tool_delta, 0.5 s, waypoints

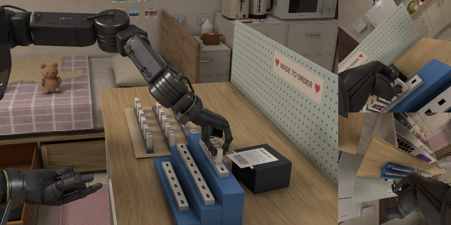R -130 401 649, 96 -25 13, 9 71 70, 29, tips 12 11 104, 12 68 105, 5 37 62, -9 34 56, -18 33 50. L 123 490 945, 14 99 0, -97 14 -20, 9, tips 13 -28 104, 19 -50 105, 5 -49 105, -9 -36 47, -19 -35 43. Base. Camera 627, 0 38 92, 100 -1 0

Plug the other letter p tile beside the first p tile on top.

R500500500500500500501t500500500i500500500m500500499r500500500l500500500 L500500500500500500513t500509499i500491500m500492499r500500502l500501503 B500500500
